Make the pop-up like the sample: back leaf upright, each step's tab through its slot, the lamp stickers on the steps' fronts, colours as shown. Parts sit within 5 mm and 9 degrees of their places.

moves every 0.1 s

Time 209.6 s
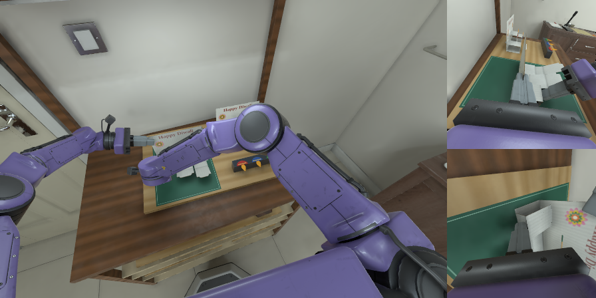C551 R440656350484581556477442578000e518564312 L430635368590534528529501404000e397577280 E485551

R508496480513500504500e496487495
R512495467519500505500e495491495
R515493457524500507500e492496494
R516492454526500508500e489503493
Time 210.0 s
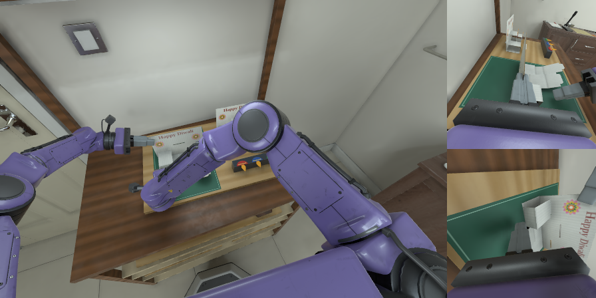C551 R444655339480567571481426564000e517561311 L430635368590534527529501404000e396577280 E485551

R517492462525499508500e487507492
R519494475523500507500e487509492
R518497491518500506500e491509495
R516499502513500504500e497506499
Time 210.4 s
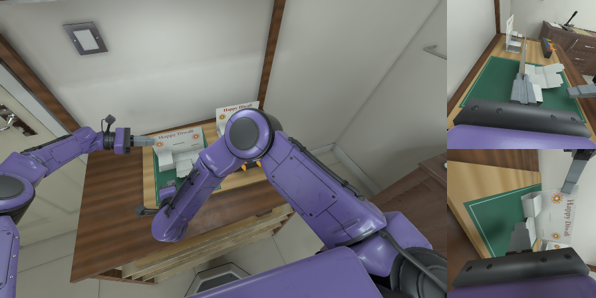C551 R450652332475546585487411544000e513563309 L430635368590534527529501404000e397577280 E485551

R511500506507500502500e501506502
Re502503502
hold
hold
hold
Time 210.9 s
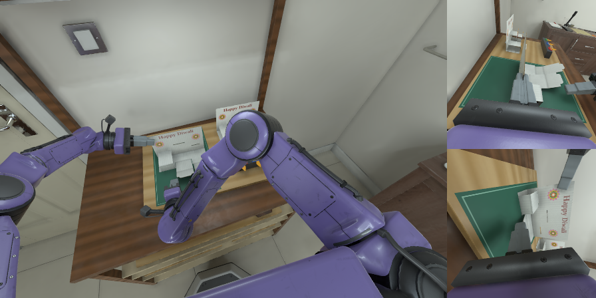C551 R452652333474542587488409540000e514564309 L430635368590534527529501404000e397577280 E485551

R499502505
R498504510e505508505
R498505513500499500500e509511508
R498504512e512512510
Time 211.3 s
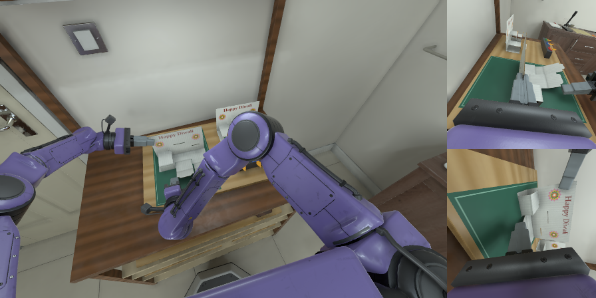C551 R451654336474542587488409540000e515566310 L430635368590534527529500404000e397577280 E485551

R497497511e515509511
R496488512e516506511
R494478519499500500500
R493473525498500499500
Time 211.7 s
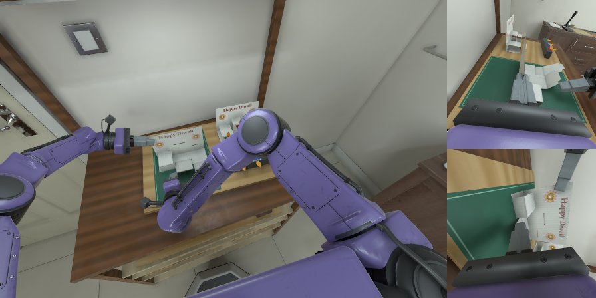C551 R450650340474543587488410541000e520568314 L430635368590534527529501404000e396577280 E485551

R491473531495500499500
R490476534491500498500
R489483537488500497500e521493509
R488489539485500496500
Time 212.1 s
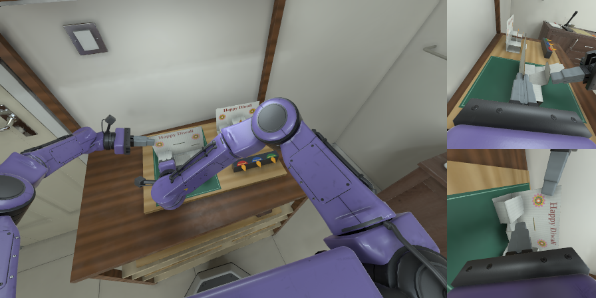C551 R447642351475552582485414549000e527565317 L430635368590534528529500404000e396577280 E485551

R488495539482500494500
R488500538480500494500
R490503533484500496500
R492505526490499498500
